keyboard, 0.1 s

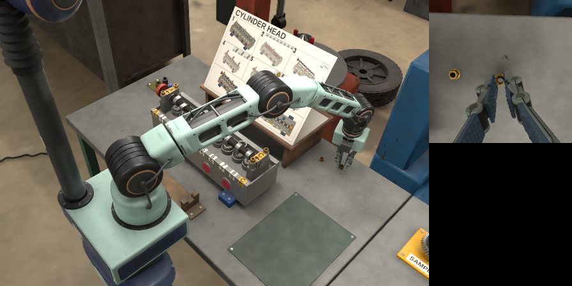R 439 1071 964, 7 99 12, 87 0 -50, 13. Base. Camera 1120, 0 71 70, 100 0 0

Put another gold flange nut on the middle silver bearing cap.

> a14 r13 s6 q2 x13
